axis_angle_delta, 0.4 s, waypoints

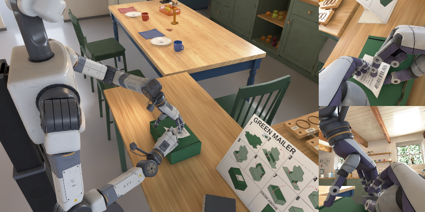R 483 -50 892, 54 77 -34, 65 -12 75, 4, tips 15 34 124, 16 60 125, 6 44 64, -10 42 57, -22 41 51. L 490 -16 882, -12 8 -99, -84 53 15, 96, tips 15 13 123, 22 -106 124, 4 -106 125, -12 -107 121, -28 -103 103. Base. Camera 123 -854 1700, 29 74 -60, 93 -38 -2

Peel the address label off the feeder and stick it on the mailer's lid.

right position: 0.0 0.0 0.0; rotation: 0.52 0.76 0.39 0.1; gripper: 2.6; thumb: 0.1 -1.8 0.0; index: 0.0 0.9 0.0; middle: 0.0 0.0 0.6; ring: 0.0 -0.1 0.6; little: 0.0 -0.1 0.5
left position: -0.1 0.0 -0.7; rotation: 0.38 0.89 -0.25 1.6; thumb: 0.0 0.0 0.0; middle: 0.1 -0.3 0.0; ring: 0.0 0.0 0.0; little: 0.0 -0.1 -0.1
base: 0.0 0.0 0.0
